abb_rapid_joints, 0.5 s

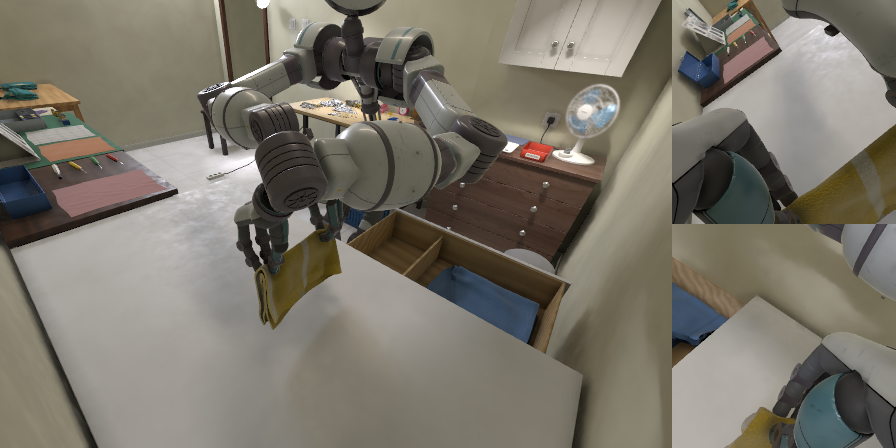R joints 100 2 -79 83 82 -59 -14, 637 354 334, 0 5 -100, 0 100 5, 6, tips 24 50 152, 30 76 154, 6 77 154. L joints 96 49 -62 70 105 -86 -72, 802 358 338, 1 6 -100, -1 100 6, 5, tips 22 -37 153, 28 -62 155, 4 -62 155. Torso joints 450. Base. Camera 1072 745 736, -65 -52 -55, -65 75 5
T_ROB_R: MoveAbsJ [100.2,2.2,-78.9,82.6,82.2,-59.0,-14.3], vmax, fine, tool0;
T_ROB_R: g_MoveTo 5.6;
T_ROB_R: Set_thumb [23.8,50.5,151.6];
T_ROB_R: Set_index [29.9,75.8,153.9];
T_ROB_R: Set_middle [5.9,77.0,154.0];
T_ROB_L: MoveAbsJ [96.0,49.4,-62.2,70.5,105.2,-85.9,-72.2], vmax, fine, tool0;
T_ROB_L: g_MoveTo 4.7;
T_ROB_L: Set_thumb [21.5,-37.2,152.8];
T_ROB_L: Set_index [27.8,-62.3,154.7];
T_ROB_L: Set_middle [4.5,-62.3,155.5];
Set_torso [450.1];
Set_base [0.0,0.0,0.0];

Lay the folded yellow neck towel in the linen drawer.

T_ROB_R: MoveAbsJ [100.1,2.2,-78.9,82.9,82.1,-59.0,-14.0], vmax, fine, tool0;
T_ROB_R: g_MoveTo 0.0;
T_ROB_R: Set_thumb [24.6,70.3,143.6];
T_ROB_R: Set_index [29.5,61.6,148.8];
T_ROB_R: Set_middle [6.4,69.2,151.0];
T_ROB_L: MoveAbsJ [95.8,49.6,-61.9,70.5,105.6,-85.9,-72.4], vmax, fine, tool0;
T_ROB_L: g_MoveTo 0.0;
T_ROB_L: Set_thumb [23.6,-63.5,144.6];
T_ROB_L: Set_index [28.7,-43.3,146.6];
T_ROB_L: Set_middle [6.1,-52.0,149.7];
Set_base [-53.5,4.5,0.0];
